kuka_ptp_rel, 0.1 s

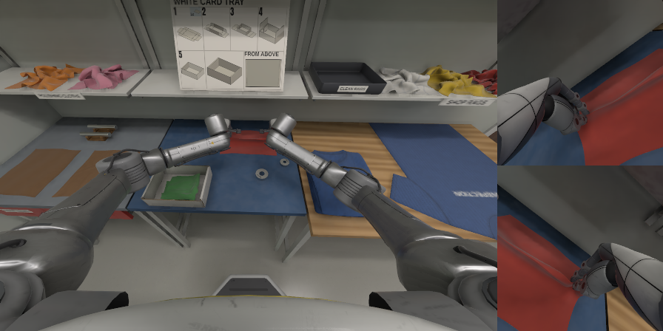R joints 48 23 -48 73 13 -60 55, 817 -124 47, 17 0 -99, 99 0 17, 0, tips 18 45 134, 27 54 136, 3 53 135, -11 51 131. L joints 56 30 -67 75 20 -57 71, 816 112 48, 17 0 -98, -98 0 -17, 0, tips 18 -47 132, 28 -57 135, 6 -57 134, -11 -52 132. Torso joints 717. Base. Head 0 50. Camera 134 0 630, 64 0 -77, 0 -100 0

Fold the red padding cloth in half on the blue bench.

R: PTP_REL {A1 -0.33, A2 0.14, A3 0.07, A4 0.62, A5 -1.10, A6 0.21, A7 0.55}
L: PTP_REL {A1 -0.36, A2 0.28, A3 0.17, A4 0.83, A5 -1.39, A6 -0.10, A7 0.74}
